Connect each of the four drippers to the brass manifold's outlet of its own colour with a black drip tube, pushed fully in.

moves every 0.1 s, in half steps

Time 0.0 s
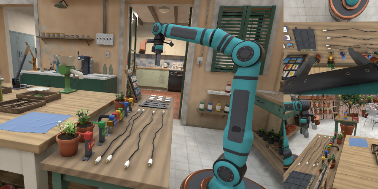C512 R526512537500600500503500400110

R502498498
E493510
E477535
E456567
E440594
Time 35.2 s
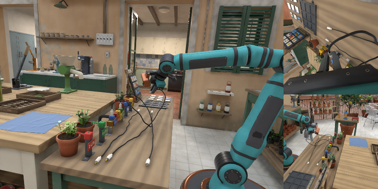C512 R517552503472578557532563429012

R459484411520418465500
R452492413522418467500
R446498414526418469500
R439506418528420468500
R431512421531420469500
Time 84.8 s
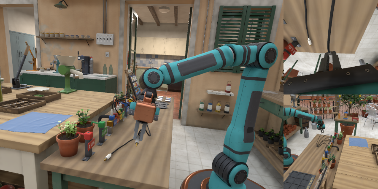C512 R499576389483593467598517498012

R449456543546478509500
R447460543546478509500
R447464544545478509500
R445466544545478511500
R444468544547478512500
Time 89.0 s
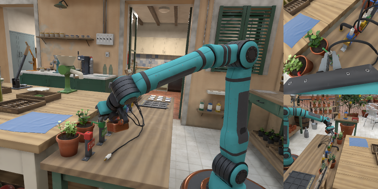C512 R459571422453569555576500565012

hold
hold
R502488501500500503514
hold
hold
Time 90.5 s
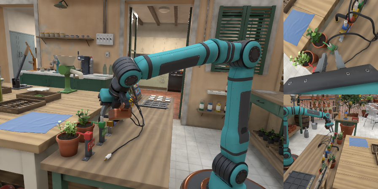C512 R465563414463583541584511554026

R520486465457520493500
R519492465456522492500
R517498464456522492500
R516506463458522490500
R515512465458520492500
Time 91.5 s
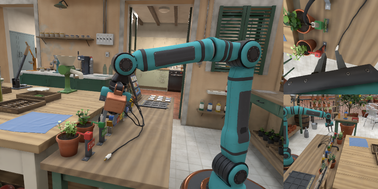C512 R471567400479598493596522515029

R506534473457520493500
R507536475456520493500
R506538476457520491500
R505540480458522491500
R506542482458522493500
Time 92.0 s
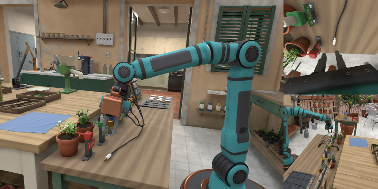C512 R472574394481593467598518494029

R505544484458522492500
R505544485457520492500
R505544489459520494500
R503542491460520493500
R503538495464518493500
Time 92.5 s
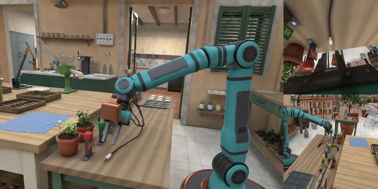C512 R472584391479580444597508476029

R503532497470514495500
R504524499476512496500
R504516499484508496500
R502508499489506499500
R502504499
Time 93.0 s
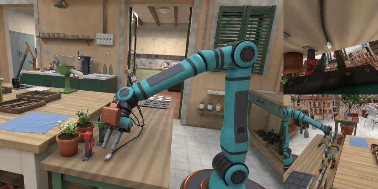C512 R472589391477571433594500467029

hold
R503498501500500500500
hold
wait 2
R500510500
R500522500
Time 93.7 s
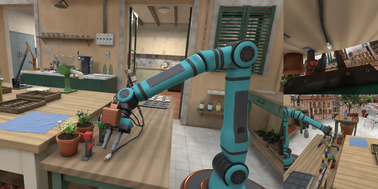C512 R473590391476570433594500467029

R501532502
R503534501
R503528501502500499500
R503522501
hold
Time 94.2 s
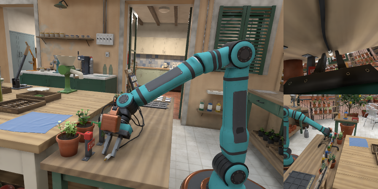C512 R472596391477571433594500467029

hold
hold
R502498499500500500471
hold
hold
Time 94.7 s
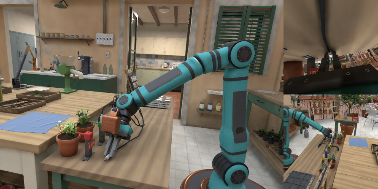C512 R472597391477571434594500467012

hold
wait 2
R501486502503498501500
R500476500509496501500
R500464500518490504500
R499460498527486505500
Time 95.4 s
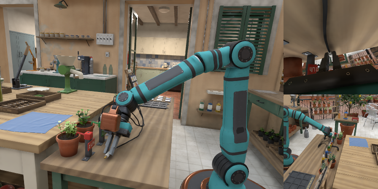C512 R472594391478575437595503470012

R497456499534482508500
R498454499540480507500
R495452497541478507500
R495452497543478508500
R493452497542478508500
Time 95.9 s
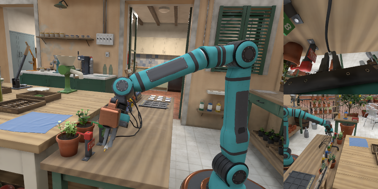C512 R471585390482589457598514487012

R495452497542480508500
R493454495541480509500
R492454495543478509500
R490454494542478508500
R490454492542478508500
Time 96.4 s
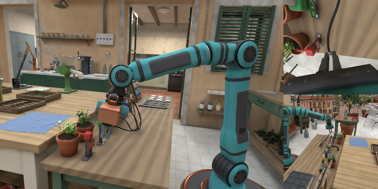C512 R469576389481597482598521507012

R488454491542478508500
R487456491543480508500
R485458492543480508500
R483460493543478508500
R479460495541478507500
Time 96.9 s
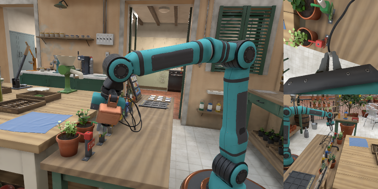C512 R466568387476597508594521528012

R476464497542478507500
R472468501542478507500
R470476506543478510500
R469482511544478510500
R469490514542478509500
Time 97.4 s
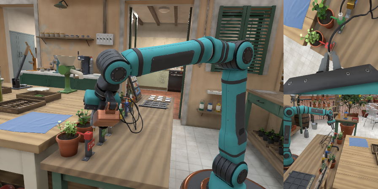C512 R460563388467589532587514548012

R470498518541480508500
R475502520540480507500
R478506519536482506500
R482506519532484507500
R487506515526486504500
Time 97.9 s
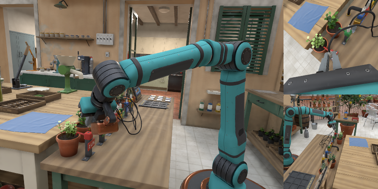C512 R455564391458577549579504561012

R490504513522490504500
R495502509515492504500
R496502507510494503500
hold
hold
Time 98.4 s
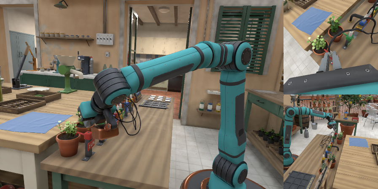C512 R454565393454571554576499565012

hold
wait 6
R502502504503500503500
R500504506507502504500
R500506506
R502504504
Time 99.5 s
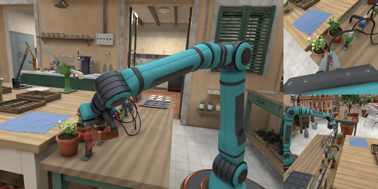C512 R453566393454569556576499565012

R502506504
R503510503
R502516501
R502522501
R502528501
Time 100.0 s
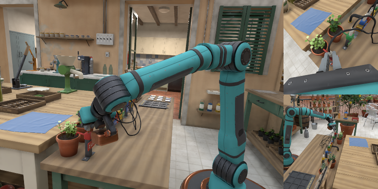C512 R453569393454568556576499565012

R500536503
R500542503
R500548503
R500540503
R500538503
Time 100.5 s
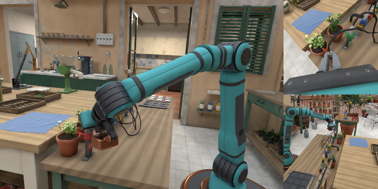C512 R453571393451566558576500565012

R500526503
R500512503
R500500503
R500490503
hold
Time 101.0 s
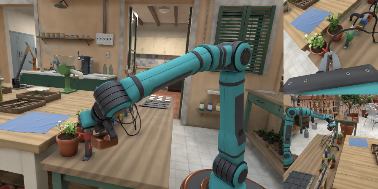C512 R453571393453567557576498564012

R503488503
hold
hold
R503490503499500502514
hold
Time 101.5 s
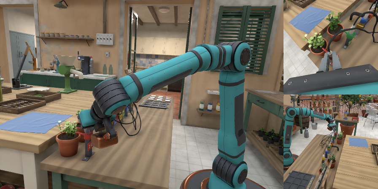C512 R453571393454569556576499565016

R503490500
hold
R503494497
R511486493
R523470483
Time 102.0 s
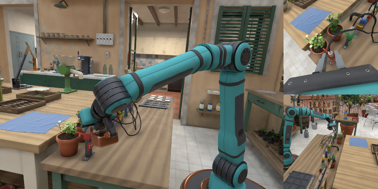C512 R454570392454569556576499565026

R538450467
R555432457500500500503
R568420450
R578416451500500500519
R584412453
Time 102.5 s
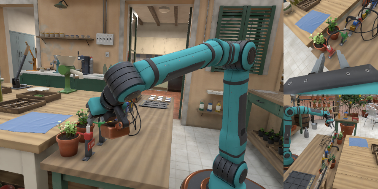C512 R464557384454569556576499565048

R585416459500500500512
R582422465
R574432471
R564442478
R550456488
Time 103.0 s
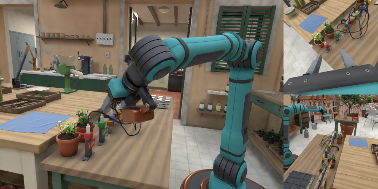C512 R480542376453569556576499565060

R536468491
R522482495
R511488499
hold
R503496503
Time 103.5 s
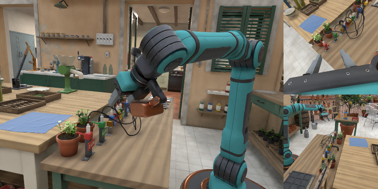C512 R485538375454569556576499565060

hold
hold
hold
hold
hold
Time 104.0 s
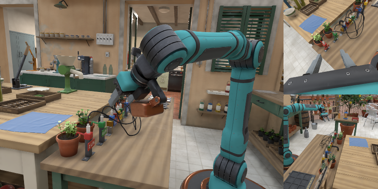C512 R485538375454569556576499565060

hold
hold
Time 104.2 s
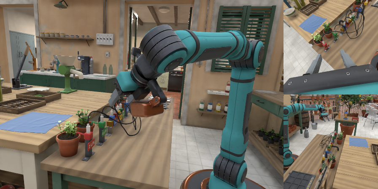C512 R485538375454569556576499565060

hold
R503496503
done
